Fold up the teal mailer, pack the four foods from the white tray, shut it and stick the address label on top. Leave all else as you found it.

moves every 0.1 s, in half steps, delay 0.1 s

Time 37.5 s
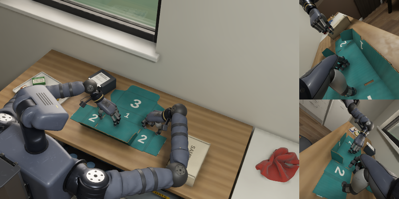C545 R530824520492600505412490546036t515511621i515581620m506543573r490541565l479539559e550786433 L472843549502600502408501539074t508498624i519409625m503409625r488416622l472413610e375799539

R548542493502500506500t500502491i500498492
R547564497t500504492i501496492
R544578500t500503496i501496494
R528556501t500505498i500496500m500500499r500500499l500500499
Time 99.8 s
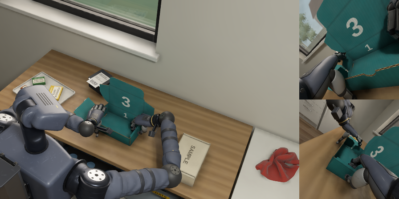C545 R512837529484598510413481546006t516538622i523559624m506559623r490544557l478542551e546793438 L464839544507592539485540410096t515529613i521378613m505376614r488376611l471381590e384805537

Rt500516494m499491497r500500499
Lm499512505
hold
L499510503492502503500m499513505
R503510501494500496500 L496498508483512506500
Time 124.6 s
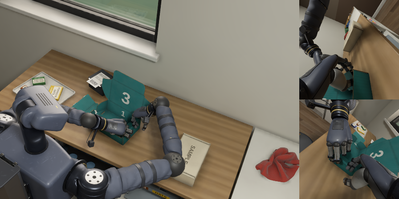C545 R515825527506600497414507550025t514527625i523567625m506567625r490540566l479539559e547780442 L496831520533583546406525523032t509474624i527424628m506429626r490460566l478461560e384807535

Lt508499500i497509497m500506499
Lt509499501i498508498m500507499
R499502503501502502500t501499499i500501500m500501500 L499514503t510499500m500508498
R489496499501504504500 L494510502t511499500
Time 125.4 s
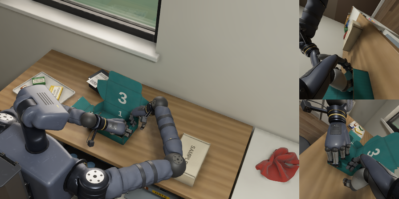C545 R510822527503600499417503555030t515524625i523569625m506569625r490540566l479539559e548780441 L494831520532583546405524522028t516475624i524433626m507431626r490460566l478461560e383806536

R469496514504504505500t500497500i500503500m500503500 L489490499m499509497
R471502520 L491492499t502496500
R475504521501500504500 L494494500
R485504513 L496496499t499497499m500501499
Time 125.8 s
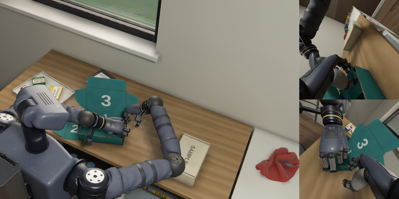C545 R503821530500600501418499557036t515521624i523572625m506573625r490540566l479539559e546781444 L492829519532583546405524522023t523474625i524432626m506438624r490460566l478461560e382805536

R495502504 Lt497497500m501500500
Lt496498499i500501499m501498500
Lt495499499i500502499m501496501
Lt495500500m500495502
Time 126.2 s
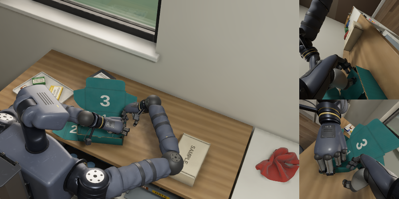C545 R502822531498600501418498557036t514521624i523573625m506573625r490540566l479539559e546781444 L492828519532583546405524522021t519471624i524433625m506438624r490460566l478461560e382805536

Lt496500500
R501500497 Lt497501500
R501500496
hold
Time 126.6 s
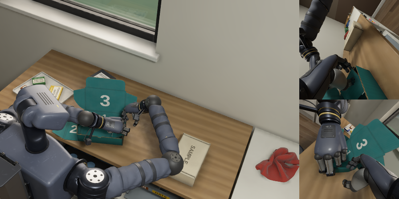C545 R502822531498600501418498557036t514521624i523573625m506573625r490540566l479539559e546781444 L492828519532583546405524522024t514472624i524433625m506433625r490460566l478461560e382805536

hold
R500500500
Lt500501501
R491500503503484501500t500499500i500501500m500501500 Li500502500
R470500510504456505500
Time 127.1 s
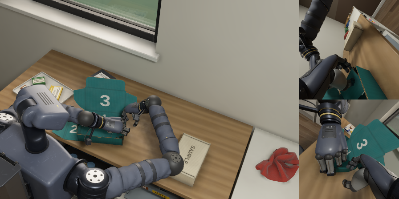C545 R502821531498600502416497554037t514521624i523573625m506573625r490540566l479539559e545782445 L492828519532583546405524522025t514473625i524433625m506433625r490460566l478461560e382805536

R455500517503436508500t501498500i500502500m500502500e457506562 Lt501500500
R454500519503434509500e449504569 Li500501500
R465510514504450511500t500497500i500502500m500502500e456512552
R478532505502476514500t500498500e474526523 Lt501501500
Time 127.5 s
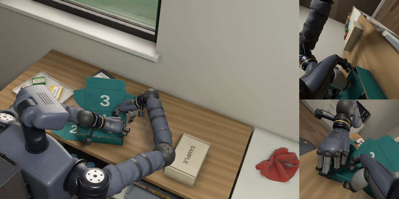C545 R492822535490599502401490514041t515519624i523575625m506575625r490540566l479539559e536784457 L492828519532583546405524522025t514473625i524433625m506433625r490460566l478461560e382805537

R492548501501494510500i500501500e489528504
R497554499500500506500 Lt502500500
R498546501499500498500t500504500i500499500m500498500
R498532501499500490500t501510499i500495500m500495499r500500499l500500499
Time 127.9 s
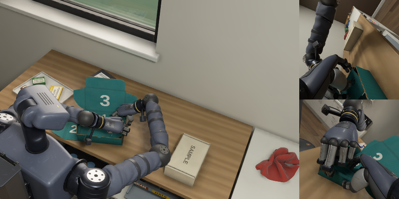C545 R491832535486599501402485511042t515519624i523576625m506576625r490540566l479539559e534789458 L492828519532583546405524522025t514474625i524434625m506433625r490460566l478461560e382805536

R498518501499500485500t500505500m500495500r500500501l500500501
R500512500500500487500t500501500i501500500m500499500
R502514499499500492500t500507498i500498499m500497499r500500499l500500499 Lt499500500i499500500
R506514498498500494500r500500497
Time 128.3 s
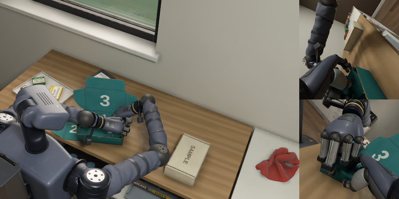C545 R491835535493600501401493510036t515522624i524572625m507574625r490540566l479539559e533789459 L492828519532583546405524522025t516474625i524434625m506433625r490460566l478461560e382805536

R508516499497500499500t500506499l500500497
R512516498499502504500r500501498l500501498
R514518498499502504500r500501498 Li501500500
R515518499 Li501500500
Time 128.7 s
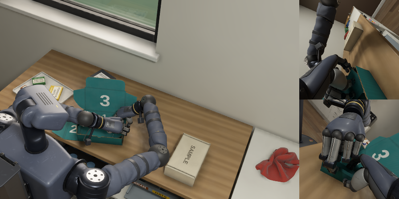C545 R492835535490600502401490511034t515525624i524574625m507575625r490541563l478540557e534790458 L492828519532583546405524522025t515474625i523433626m506433625r490460566l478461560e382805536

R513518500497500497500
R512518498497500492500
R510518499498500488500l500500499
R510518499496502489500
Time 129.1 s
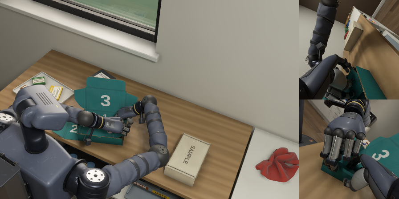C545 R493835535493600502401493510034t515526624i524574625m507576624r490541562l478540556e534789458 L491828519532583546405524522026t515474625i524432626m506433625r490460566l478461560e382805536

L504496501
R512520498498500494500 L509486497
R512520498498500494500 L504472494
L492460494
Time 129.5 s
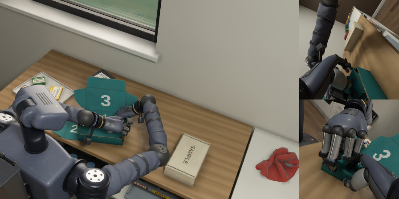C545 R493835535494600502401494510034t515525624i524573625m507576624r490541562l478540556e534789458 L492825518532583546405524522025t515474625i524433626m506433625r490460566l478461560e383804537

Ri500498500 L478452490e494470515
L470448480
L477460480
Ri499497500 L491482490
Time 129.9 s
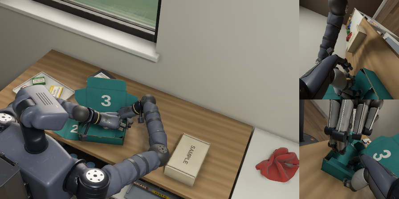C545 R493835535495600501401495510034t515525624i524574625m507576624r490541562l478540556e534789459 L487815515532583546406524522025t515474625i524433626m506433625r490460566l478461560e382799539

hold
hold
Ri500497500
hold
L505502503
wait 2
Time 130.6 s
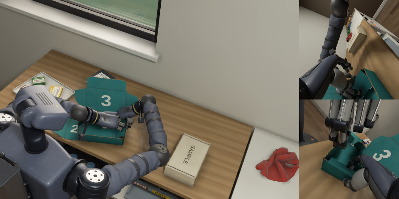C545 R493835535495600501401495510034t515525624i524574625m507576624r490541562l478540556e534789459 L487815515532583546405524522025t515474625i524433626m506433625r490460566l478461560e382799540

L503502503
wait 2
R506512498499500498500 L485494505491494505500t500503500i500497500m500497500
R501508497 L467484509482486510500i500496500m500496500
R503506495499502498500 L454478513475478513500t500505500i500494500m500494500
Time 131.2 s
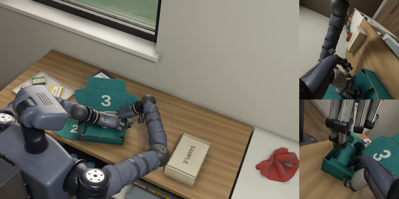C545 R493835535494600502401494510034t515525624i524573625m507575625r490541562l478540556e534789458 L484814515529586543404523518028t515475625i524432626m506432625r490460566l478461560e381797540

R506506494499504498500m500496500 L446476514470474512500t500502500i500497500m500497500
R518506492499510498500t501504499i500498500 L442478517470470510500t500506500i500495500m500495500
R528506489499516498500 L445482518472468509500t500503500i500498500m500498500
R536506488500522500500 L452490520475466506500t500507500i500494500m500494500
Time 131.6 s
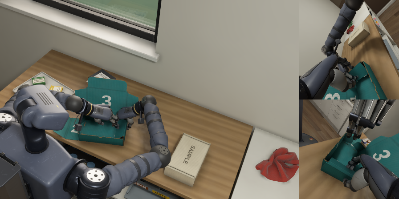C545 R495835534495600502401494515034t515524624i524573625m507575625r490541562l478540556e537789455 L472809518515595528402517495039t515480625i524426626m506426626r490460566l478461560e375794541

R542506486500526500500e531496460 L458496525478466505500t500502500i500498500m500498500
R544506488497528499500 L460500532482464502500t500507500i500493500m500493500
R544506488497530499500 L462500538484462501500t500503500i500497500m500497500
R540506487499528498500 L461500542485462501500t500507500i500493500m500493500
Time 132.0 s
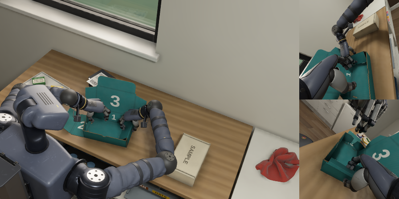C545 R503835531495600503406494533034t515524624i524573625m507575625r490541562l478540556e542789447 L462808523507599516406512467051t515486625i524420626m506420626r490460566l478461560e368794541

R538506487499524498500 L464500545487462498500t500503500i500498500m500498500e465494497
R528506491499516498500 L469502546489464497500t501507500i500493500m500493500e469494495
R520506496499512498500 L473500545491466497500t501503500i500497500m500497500e475496495
R510510499 L478500537493472498500t500507500i500493500m500493500e484496497
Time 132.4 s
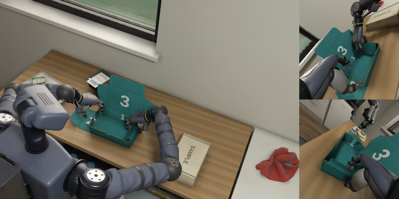C545 R509835529495600504411494546034t515524624i524573625m507575625r490541562l478540556e545788441 L455808532505600507419508442063t515492625i524414626m507414626r490460566l478461560e361793540

R506512498t502504500 L486502528496478499500
R504512499 L495502516498488501500
Rm499496499 L500500506
hold
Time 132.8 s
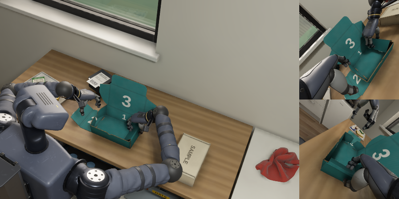C545 R510835529496600504412494548033t515525624i524572625m507574625r490541562l478540556e546789441 L452809537505600505427507432074t515497625i524409626m507409626r490460566l478461560e360792540

hold
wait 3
L500502500
hold
hold
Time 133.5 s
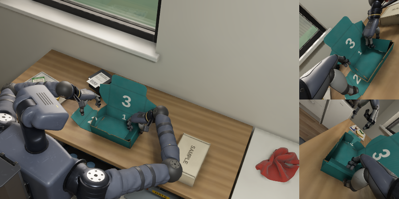C545 R510835529496600504412494547034t515524624i524572625m506574625r490541562l478540556e546789441 L452808537505600505427507432074t515498625i524409626m507409626r490460566l478461560e360792540

hold
Lt500502499i500497499m500499499
Lt500511498i499487496m500493498r500500506l501500501
Lt498523494i498476491m499480494r498493527l501502514
Lt499530488i497469485m498470489r495456547l497480540
